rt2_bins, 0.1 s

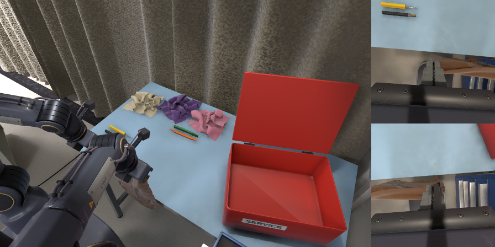R 321 -120 229, 34 0 -94, 2 -100 1, 2. L 320 79 229, 34 0 -94, 1 -100 0, 2. Base. Camera 58 -451 868, 58 38 -72, 55 -84 0

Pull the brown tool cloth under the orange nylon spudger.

0 128 128 119 128 130 128 255 128 128 119 128 130 128 247 128 128 128
